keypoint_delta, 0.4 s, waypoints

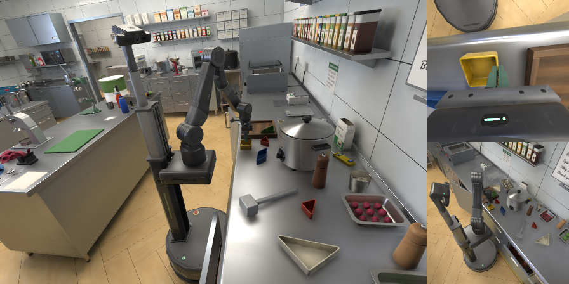R 147 680 1223, 0 100 0, 18 0 98, 3. Base. Camera 715, -5 48 88, 99 11 0

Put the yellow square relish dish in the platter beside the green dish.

R515446516499501505502501495
